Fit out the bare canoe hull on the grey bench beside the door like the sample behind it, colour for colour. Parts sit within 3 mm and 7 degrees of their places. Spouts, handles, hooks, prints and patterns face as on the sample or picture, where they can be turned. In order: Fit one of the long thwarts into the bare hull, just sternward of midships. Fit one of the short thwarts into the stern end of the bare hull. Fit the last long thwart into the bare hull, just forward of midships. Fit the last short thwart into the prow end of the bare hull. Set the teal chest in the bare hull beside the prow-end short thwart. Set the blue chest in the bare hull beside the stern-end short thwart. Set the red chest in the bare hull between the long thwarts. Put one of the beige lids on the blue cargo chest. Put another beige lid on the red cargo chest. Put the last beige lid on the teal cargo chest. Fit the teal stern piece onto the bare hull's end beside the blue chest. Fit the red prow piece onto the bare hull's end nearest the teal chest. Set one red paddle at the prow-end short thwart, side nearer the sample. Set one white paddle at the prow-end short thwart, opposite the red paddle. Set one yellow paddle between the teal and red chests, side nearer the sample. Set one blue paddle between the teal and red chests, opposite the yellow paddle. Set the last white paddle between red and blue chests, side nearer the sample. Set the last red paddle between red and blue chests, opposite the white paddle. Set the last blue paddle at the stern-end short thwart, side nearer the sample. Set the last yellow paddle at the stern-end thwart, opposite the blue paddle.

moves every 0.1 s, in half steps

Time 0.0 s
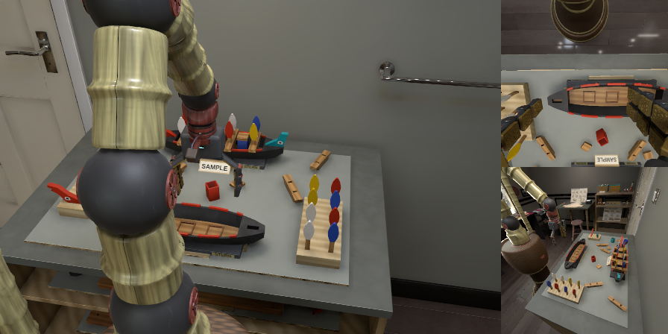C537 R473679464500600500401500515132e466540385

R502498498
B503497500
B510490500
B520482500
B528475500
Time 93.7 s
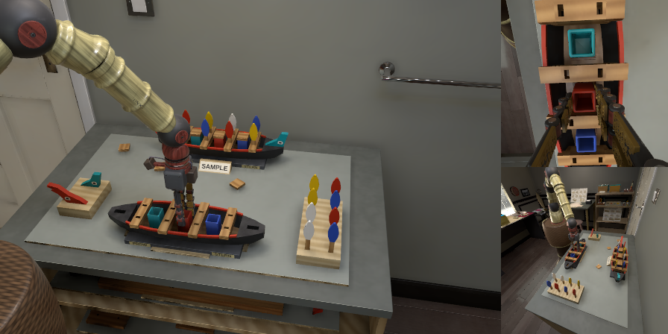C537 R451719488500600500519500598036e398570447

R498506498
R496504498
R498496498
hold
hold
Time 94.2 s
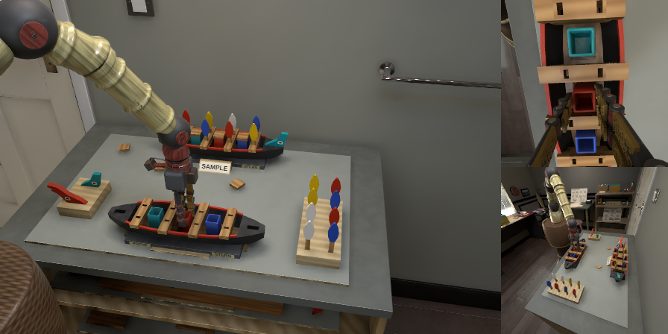C537 R452720489500600500519500598036e398570447

hold
R496496498
hold
R496496498500500500518
hold
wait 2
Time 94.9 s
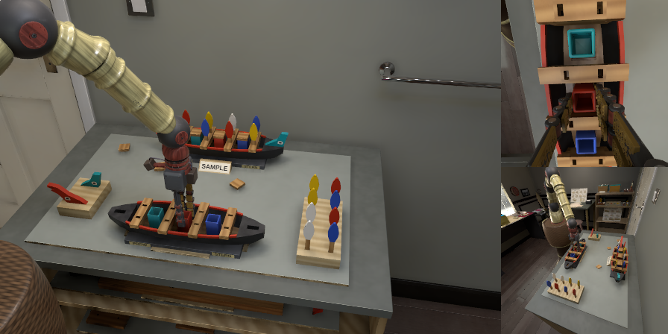C537 R451720489500600499519501598036e398570447

hold
hold
hold
hold
R498494498
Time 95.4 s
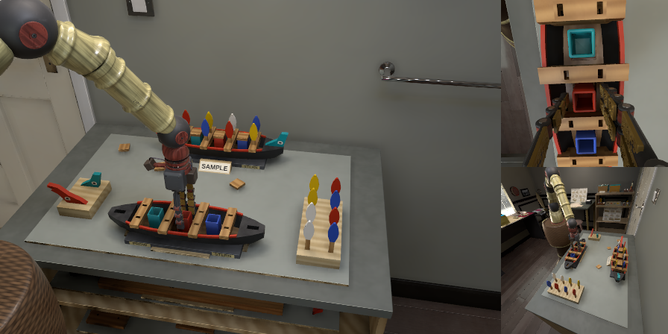C537 R451720489500600500519501598054e398570447

R498478498
R500460502
R515448526502508500500
R532448555500516500500
R549464578500520500500
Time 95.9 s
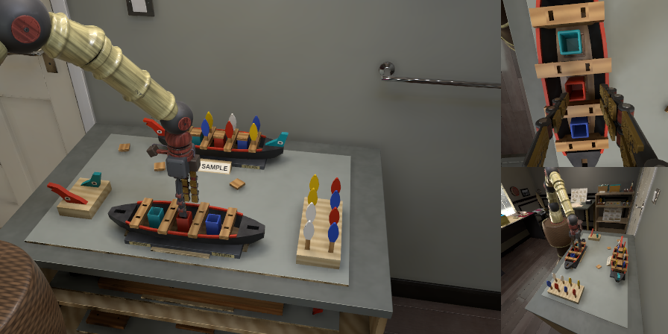C537 R455710494500600500525500597054e397568447

R553482590500522500500
R555496592500524500500
R555500592500524498500
R553506590502522498500
R553510590502522498500
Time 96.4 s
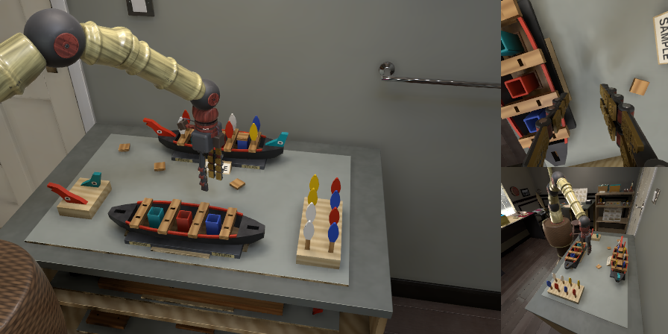C537 R470710520499600499544501590054e405582461

R553520590502524498500
R553526588502524498500
R549534580502520498500
R542540571502518498500
R530544553502516498500
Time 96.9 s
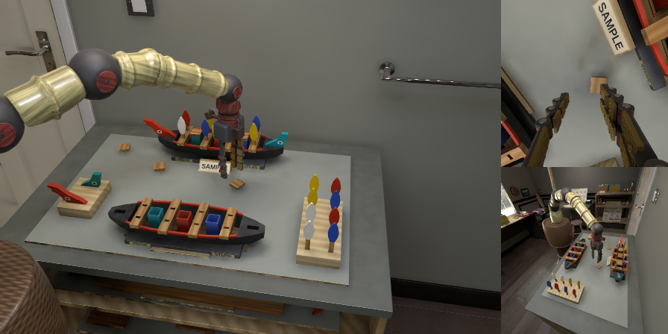C537 R484718543499600499561502579054e415608475

R519544533502514498500
R509536516504510498500
R502528504504506498500
R498512498
hold
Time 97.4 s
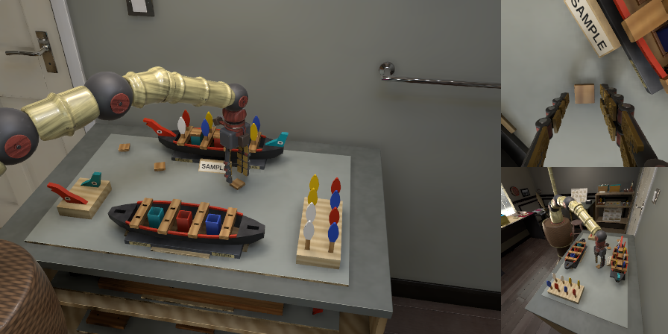C537 R487728548499600500568501574054e417620478

R498496498
hold
R498498498
R500504494
R502514492
